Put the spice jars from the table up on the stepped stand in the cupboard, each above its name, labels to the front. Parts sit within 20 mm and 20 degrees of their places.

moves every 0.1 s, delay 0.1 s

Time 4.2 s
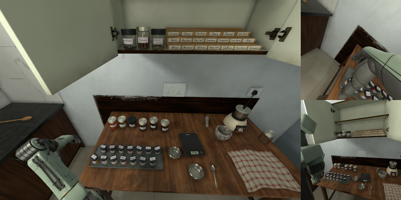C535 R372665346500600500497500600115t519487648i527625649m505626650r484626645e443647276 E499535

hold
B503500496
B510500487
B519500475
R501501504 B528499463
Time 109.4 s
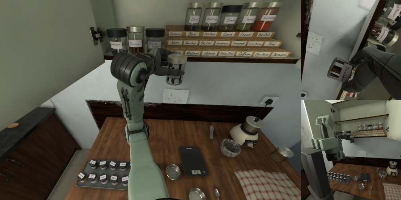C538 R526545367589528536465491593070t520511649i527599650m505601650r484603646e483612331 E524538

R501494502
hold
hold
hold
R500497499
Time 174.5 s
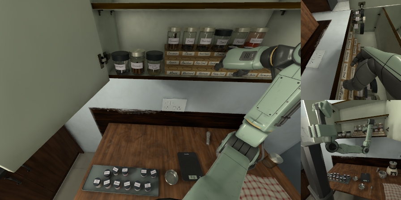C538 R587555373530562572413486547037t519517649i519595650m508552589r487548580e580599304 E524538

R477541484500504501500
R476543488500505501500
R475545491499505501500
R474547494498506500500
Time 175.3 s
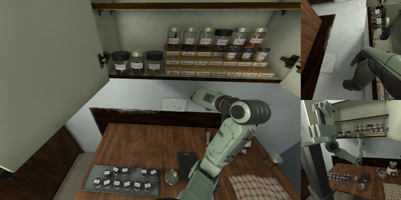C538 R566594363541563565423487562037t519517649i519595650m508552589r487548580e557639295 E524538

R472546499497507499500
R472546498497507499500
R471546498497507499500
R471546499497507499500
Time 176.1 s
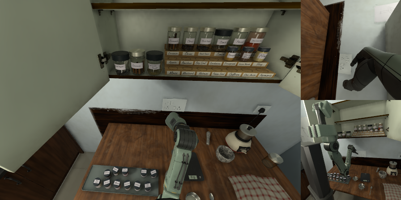C538 R542635361557567548439495579037t519517649i519595650m508552589r487548580e517666270 E524538

R467541489499508499500
R466540486500508499500
R466537484500507498500
R467534483500507498500
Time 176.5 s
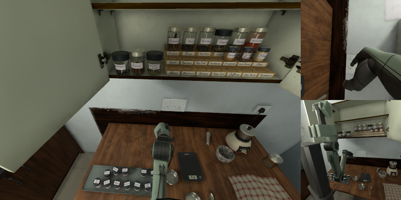C538 R527653355564566539450497586037t519517649i519595650m508552589r487548580e506671249 E524538

R468532483500507499500
R469532483500507499500
R470532482500507499500
R469534481501507499500
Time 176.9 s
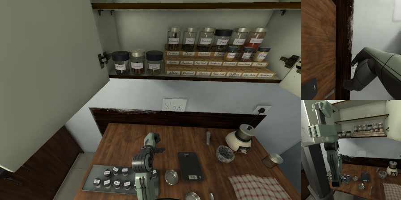C538 R513667347569564532459498591037t519517649i519595650m508552589r487548580e507671232 E524538

R469536479501506499500
R470538477501506500500
R472538476502505501500
R474540475503504501500
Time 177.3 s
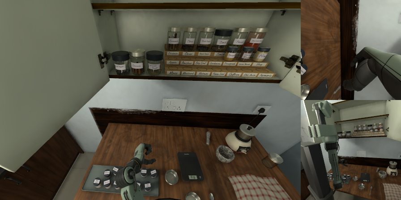C538 R500683338573563527468496595037t519517649i519595650m508552589r487548580e514670226 E524538

R476541475503504502500
R477541475503504502500
R477541474503503502500
R477542474502503502500
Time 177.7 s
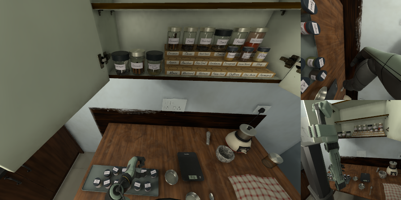C538 R489701326574562527474490596037t519517649i519595650m508552589r487548580e522669226 E524538

R478542475502503503500
R480539477503503503500
R482536479502503502500
R485530483501503502500
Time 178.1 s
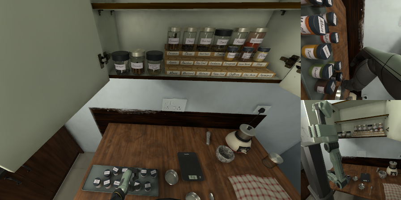C538 R480718315573562528477484596037t519517649i519595650m508552589r487548580e523669231 E524538

R489522488500502502500
R494511494
R498503499500501501500
hold
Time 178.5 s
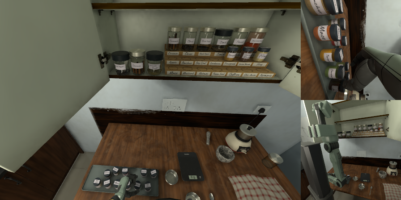C538 R476726311573563527480482596037t519517649i519595650m508552589r487548580e520670235 E524538

hold
R500505500499501500500t500498500i500502500
R501511500
R500515501500501500500
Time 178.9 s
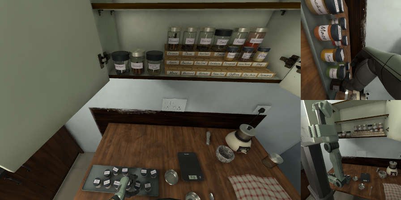C538 R476728311573563526481483597039t519516649i519596650m508552589r487548580e519670235 E524538

R500516501
R500514500
R500511499
R500506500
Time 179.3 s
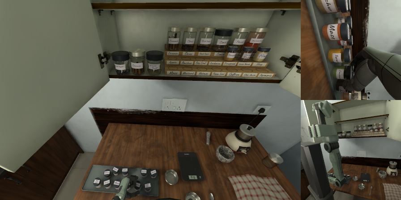C538 R476734311574563525482482597040t519515649i519597650m508552589r487548580e517670236 E524538

hold
hold
hold
Rt500504500i500496500
Rt500507500i500493500
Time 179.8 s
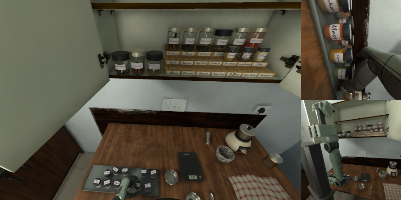C538 R476735311573563525482483597040t519515649i519597650m508552589r487548580e517671236 E524538

Rt500510500i500490500
Rt500501500i500499500
Rt501510498i501490498m500500499r500500498
Rt502525494i503475494m500500496r500500497
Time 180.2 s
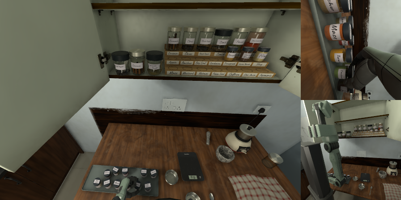C538 R476735311573563525482483597030t519522649i519590650m508552589r487548580e517671236 E524538

Rt504539488i506462488r500500496
Rt504539488i507462487m500500496r500500496
Rt504540487i507461486m500500496r500500497
Rm500500496r500500497
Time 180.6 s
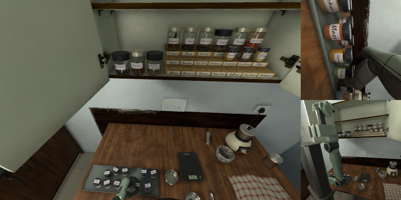C538 R476735311573563525482482597023t520527648i525586650m508553585r487548575e517671236 E524538

Rm500500496r500501497
Rt512538487m500500496r500501497
Rt515538487i491463484m500500496r500501497
R501498499t517538487i492462484m500500497r500501497
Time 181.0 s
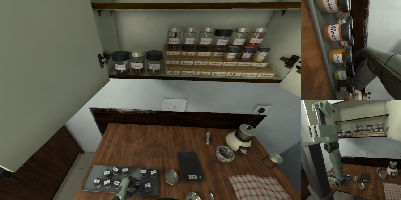C538 R476735311573563526482482597020t512529647i535583650m508553579r487549571e517671236 E524538

R500490499t518538487m500501498
R501479502t517537487i496463485m500501498r500501498
R502468504t507533490i504472492r500501498
R505461507t499526493i502480495m500501498r500501498
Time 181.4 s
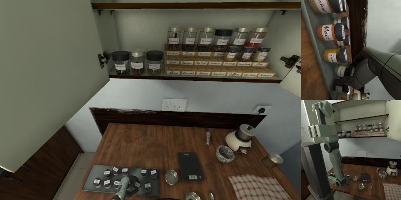C538 R477728312573563525482483597024t529526649i521584649m508554576r487550568e519670235 E524538

R509458510t496517496i500486497r500502499
R514457514t495512498i501490498
R518456517t495510498i501490498
R522457518t497513498i501488498m500500501
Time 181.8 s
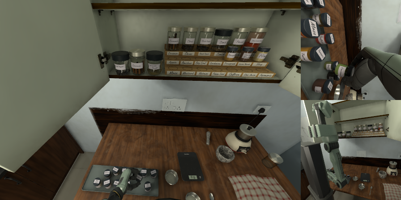C538 R481710317573564525482483597025t526526649i519586650m508554575r487552567e522669232 E524538

R524458519t499520496i502481496r500499501
R525459520t500525494i503477494
R526460520i503476494
R527460521t500525494i504475494
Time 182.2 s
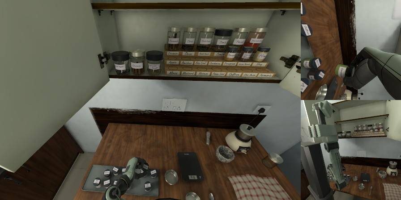C538 R492691326573564525482483597025t523526649i519586650m508554575r487552568e523669227 E524538

R527461522t500524494i504476494
R528461522t499523494i503477494
R528462522t499522495i503478495
R528463523
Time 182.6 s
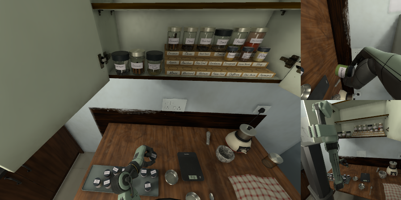C538 R504674335573564525482483597025t522526649i519586650m508554576r487552568e517669225 E524538

R529464523t500521495i503479495
R530463523500499499500t500520495
R530463524t500519496i503480496
R531464523501499500500
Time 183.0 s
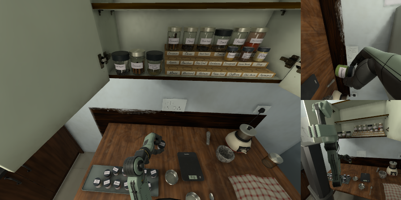C538 R518658345573563525481484597025t522526649i519586650m508554576r487552568e509671232 E524538

R531464522500499500500i503481496
R531464522500499499500t500518496
R531464521500498499500t499517497i502483496
R532463519500498500500t499516497
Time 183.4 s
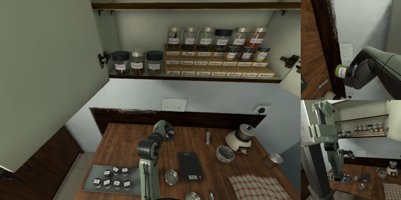C538 R531642355573563526479484596025t521526649i520586650m508554576r487552568e504671251 E524538

R532461517500498500500t499515497i502484496
R532461515500497500500i502485497
R532460511501497500500t501517497i502484497
R532459507501496500500t501519496i502482496
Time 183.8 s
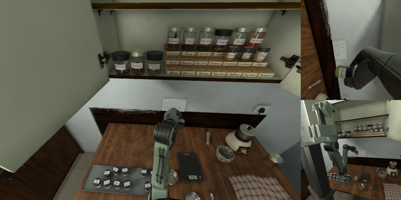C538 R545625362571564529475484596025t520525649i519586650m508554576r487552568e509666273 E524538

R532458504501495500500
R532457501501495500500t501518496i503483496
R532458499502495500500t501517496
R531458499502495499500t501517497
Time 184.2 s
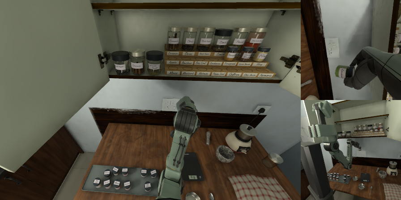C538 R559606364569563536468483593025t520526649i520586650m508554576r487552568e523656292 E524538

R531457498502494499500t501518496i502482496
R531457498503494500500t501520496i502481496
R530457498504494500500
R529456498504495500500
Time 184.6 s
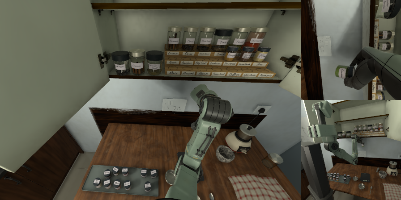C538 R573588364566561544460479589025t520525649i520586650m508554576r487552568e542642302 E524538

R527455498504495499500t501519496
R524456500504496499500t501518496i502482496
R520458502503497500500t501517496i502483496
R515463503502497500500t501517497
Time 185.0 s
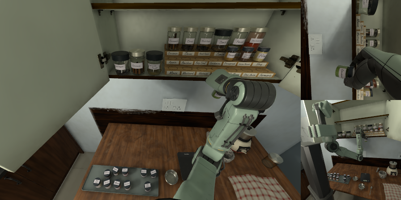C538 R584568364563558552453475585025t520525649i519586650m508554576r487552568e560626305 E524538

R510469505i502484497
R506479504
R502490502501500499500
hold
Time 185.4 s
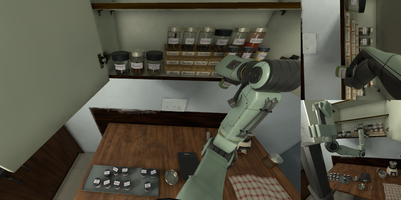C538 R588557365562558553452474584025t520526649i519586650m508554576r487552568e568613308 E524538

Rt500515497i502484497
Rt500514497i502485497
R502495502t500513497i502486497
R505485505500499500500i502487497
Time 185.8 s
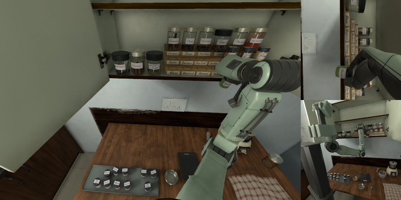C538 R588556366562557554451474584025t519525649i519586650m508554576r487552568e569613308 E524538

R507477509499498499500
R508473512498498499500t501518497i502484497
R507471517498499499500t502522495i503479495
R505470523497500499500t502524494i503477494
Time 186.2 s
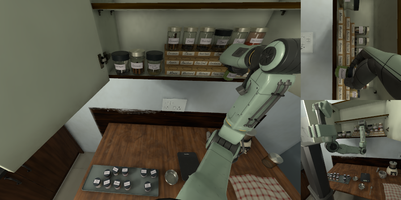C538 R592546370561558554449476583025t519525649i519586650m508554576r487552568e571604311 E524538

R501472530496501499500t502523495i504478494
R497475537495503499500t501521496i503479495
R493479541494505499500i503480495
R490484543494506499500
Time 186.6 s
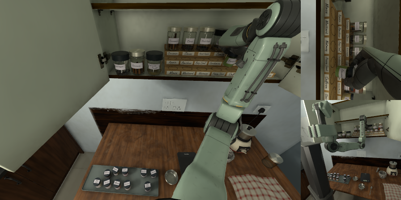C538 R592535384563561548452483586025t519525649i520585650m508554576r487552568e567588320 E524538

R490490541496506499500t502520496i503481496
R492496536497505499500t502519496i503482496
R494501530497504500500t502518496i502483496
R497504525498503500500t502517496
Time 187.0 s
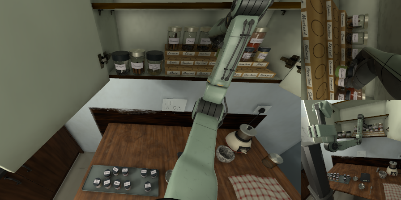C538 R589531401567565537459490590025t519525649i520586650m508554576r487552568e556576330 E524538

R499508520498502500500i502484497
R499511513498502500500
R500509507t501519496i503482496
R500505503500500500500
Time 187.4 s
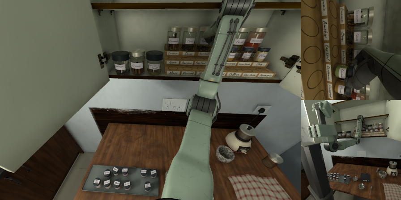C538 R588535408567566533462493592025t520526648i520586650m508554576r487552568e550574333 E524538

R500501500
hold
hold
R500501500
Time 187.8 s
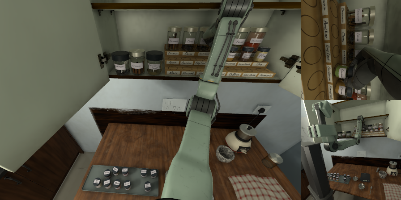C538 R588536408567566533462493592025t519526648i520586650m508554576r487552568e550575333 E524538

R500502500
R500503500
R500503500
R500503499
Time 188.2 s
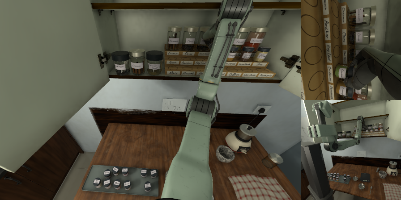C538 R588537408567566533462493592025t519526648i520586650m508554576r487552568e550576333 E524538

R499503499
R499503500
R500504500
R500500500
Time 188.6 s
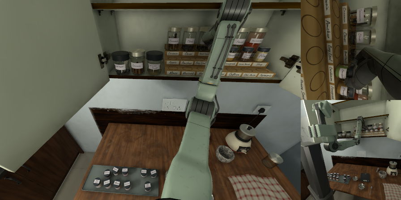C538 R588538408567566533462493592025t518526648i520586650m508554576r487552568e550577333 E524538

Rt504518497
hold
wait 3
Rt503515497i501485497
Rt501506499i500494499
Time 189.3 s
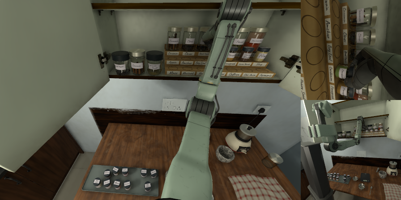C538 R588537408567566533462493592025t518526649i520586650m508554576r487552568e550577333 E524538

Rt500499500i501500500
Ri501501500
Rt500499500
Ri500501500
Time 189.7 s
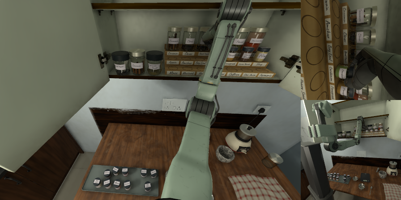C538 R588538408567566533462493592028t518524649i520588650m508554576r487552568e550577333 E524538

R501500500t501498500i500502500
Rt501494500i500506500m500499503r500499503
Rt501491500i499509500m500499507r500499506
Rt501493500i500506500r500499506
Rt501497500i500503500m500500507r500499507
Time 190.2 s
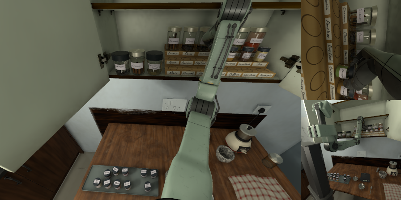C538 R588538408567566533462493592036t519519649i520594650m508553579r487551571e550577333 E524538

Rm500500507r500499506
Rm500499506r500498505
hold
hold
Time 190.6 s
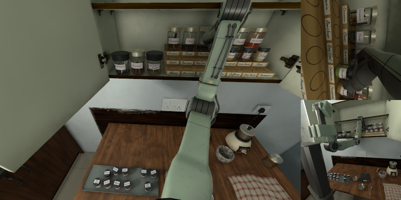C538 R588538408567566533462493592040t520515649i520597650m508553588r487549579e550577333 E524538

R493500498m500500501
R486500494
R480502489501500500500
R478503484503500499500
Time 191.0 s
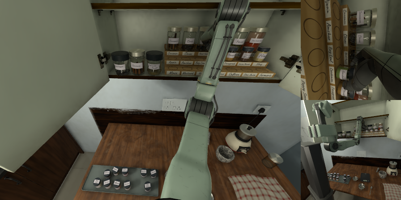C538 R585538407567566533462493592040t520515649i520597650m508552589r487548580e548578333 E524538

R479507477505500498500
R482511470507499498500
R487516465509499497500
R492519461509500497500
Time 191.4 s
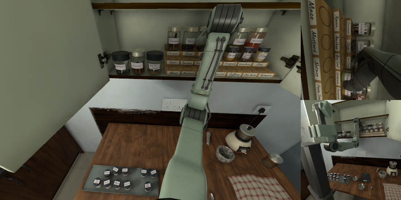C538 R576540398569561539460487591040t520515649i520597650m508552590r487548580e546589333 E524538

R493523459509500496500
R493527457509500496500
R493531459507501497500
R492533464505501498500
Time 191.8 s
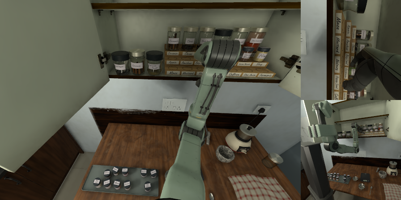C538 R572549380572550548458475588040t520515649i520597650m508552590r487548580e546610325 E524538

R492534472502501498500
R491534480499502499500
R490535487496502500500
R488538493494502500500
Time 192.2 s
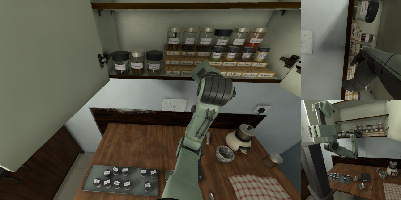C538 R569564368574545550459472587040t520515649i520597650m508552590r487548580e543627316 E524538

R485542497493503501500
R481546500491504502500
R478548501490504501500
R476548500489504501500
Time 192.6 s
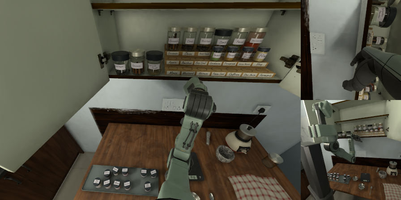C538 R562582365575551542463481591040t520515649i520597650m508552590r487548580e531640310 E524538

R474547498490504501500
R473547497492504500500
R473547495493503500500
R472546492494502500500
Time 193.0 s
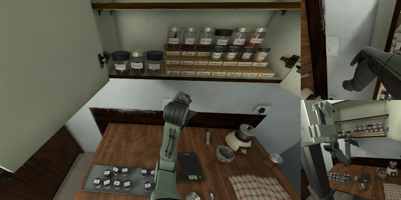C538 R551604364577556529469494595040t520515649i520597650m508552590r487548580e516652299 E524538

R472545490496502499500
R471545488497502498500
R471545486498501498500
R472544483
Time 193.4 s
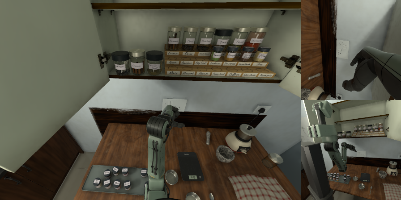C538 R539624359579557523472501596040t520515649i520597650m508552590r487548580e505664280 E524538

R472544481500500498500
R472543480501499498500
R472543480501499498500
R472543480501499498500
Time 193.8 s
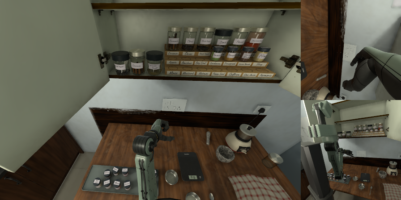C538 R526643352581554523472502596040t520515649i520597650m508552590r487548580e503671253 E524538

R472544481501499498500
R473545481502499498500
R473546482502499498500
R474546484501499498500
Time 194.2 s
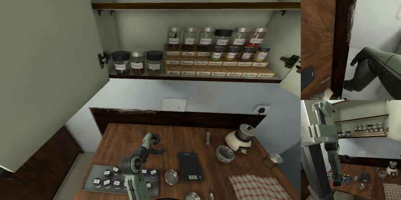C538 R514662343583551525471500596040t520515649i520597650m508552590r487548580e509671232 E524538

R475546486501499498500
R476548488501499498500
R477549490
R478550491500499499500
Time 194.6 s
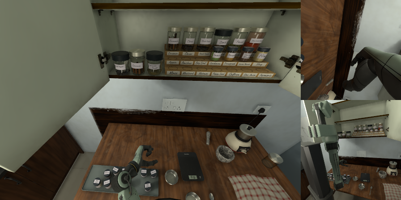C538 R503683337584546527470499595040t520515649i520597650m508552590r487548580e517669226 E524538

R479551493500499499500
R480551494500500499500
R481549496500500499500
R482547498
